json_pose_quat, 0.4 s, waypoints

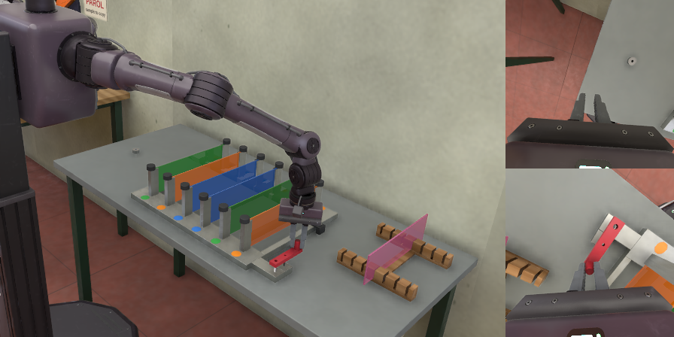R 398 -633 71, 0 0 -100, -60 80 0, 15. L 384 357 182, 0 0 -100, 26 -97 0, 16. Base. Camera -616 -1378 891, 66 61 -44, 69 -72 6
{"right": {"position": [0.398, -0.633, 0.071], "rotation": [0.001, 0.313, -0.950, 0.001], "gripper": 0.015}, "left": {"position": [0.384, 0.357, 0.182], "rotation": [0.002, -0.991, -0.131, -0.001], "gripper": 0.016}, "base": [0.000, 0.000, 0.000]}

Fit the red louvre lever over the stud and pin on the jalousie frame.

{"right": {"position": [0.398, -0.634, 0.067], "gripper": 0.000}, "left": {"position": [0.384, 0.358, 0.182], "rotation": [0.001, -0.991, -0.132, 0.002]}}
